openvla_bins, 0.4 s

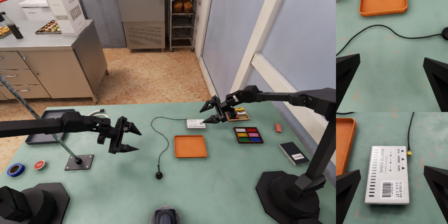R 185 23 801, -75 47 47, -7 -76 65, 66. L -133 127 664, 71 43 55, -6 82 -57, 66. Head -3 47. Camera 668, 0 -68 -73

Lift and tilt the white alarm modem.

123 130 134 128 127 127 255 128 128 128 128 128 128 255 128 128
